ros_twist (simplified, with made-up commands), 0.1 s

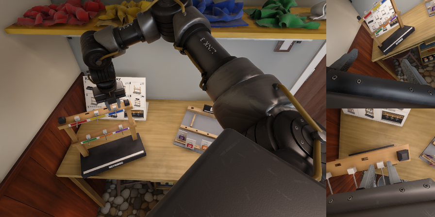R 603 -253 340, 19 -8 -98, -38 -93 0, 30. L 342 138 268, 75 -59 -30, -59 -40 -70, 110. Base. Head -45 46. Camera 107 -57 826, 49 -49 -72, -71 -71 0

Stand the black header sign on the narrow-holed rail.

right_twist: {linear: {x: -0.071, y: -0.045, z: 0.106}, angular: {x: 0.00, y: 0.00, z: 0.00}}
right_gripper: {position: 0.030}
left_twist: {linear: {x: 0.000, y: 0.000, z: 0.000}, angular: {x: 0.00, y: 0.00, z: 0.00}}
left_gripper: {position: 0.110}
cmd_vel: {linear: {x: 0.000, y: 0.000}, angular: {z: 0.00}}
head: {pan: 0.00, tilt: 0.00}
